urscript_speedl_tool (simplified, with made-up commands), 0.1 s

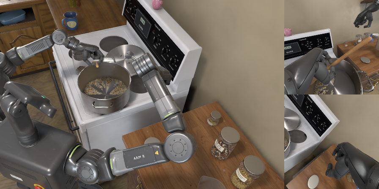R 106 772 721, 0 100 0, 71 0 71, 17, tips 17 24 107, 17 70 108, 6 44 74, -10 40 66, -22 39 60. L -174 840 912, 41 81 -42, -89 25 -39, 0, tips 19 -35 106, 20 -55 107, 6 -45 63, -10 -43 56, -22 -42 50. Camera 1112, 4 76 65, 100 -6 0

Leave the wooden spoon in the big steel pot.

right: speedl(in_tool([0.000, 0.000, 0.000, 0.00, 0.00, 0.00]), a=5)
right: rq_move(210)
right: set_thumb([0.000, 0.000, 0.000])
right: set_index([0.000, 0.000, 0.000])
right: set_middle([0.000, 0.000, 0.000])
right: set_ring([0.000, 0.000, 0.000])
right: set_little([0.000, 0.000, 0.000])
left: speedl(in_tool([0.086, -0.039, 0.172, -0.13, -0.15, 0.09]), a=5)
left: rq_move(255)
left: set_thumb([0.000, 0.000, 0.000])
left: set_index([0.000, 0.000, 0.000])
left: set_middle([0.000, 0.000, 0.000])
left: set_ring([0.000, 0.000, 0.000])
left: set_little([0.000, 0.000, 0.000])
